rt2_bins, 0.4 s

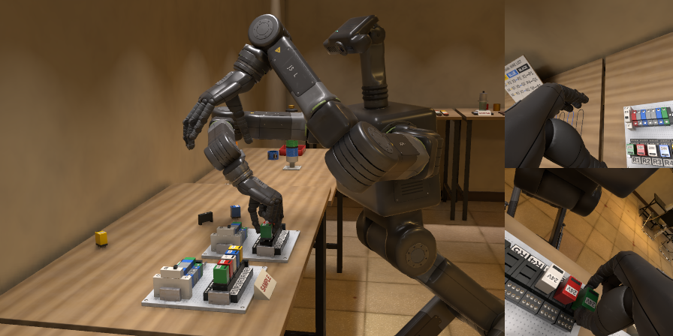R 335 26 74, 0 0 -100, -90 44 0, 13, tips 16 26 124, 16 64 125, 7 45 63, -10 43 56, -22 42 51. L 486 234 337, 0 0 -100, -100 0 0, 96, tips 15 12 123, 21 -106 124, 4 -106 125, -13 -107 122, -28 -104 102. Base. Camera 688 1307 502, -24 -95 -20, -97 25 -3

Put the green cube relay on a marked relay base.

0 128 128 126 128 128 128 255 128 128 128 128 128 128 128 128 128 128 128 128 128 128 128 128 128 128 128 128 128 0 128 128 128 128 128 128 128 128 128 128 128 128 128 128 128 128 128 128
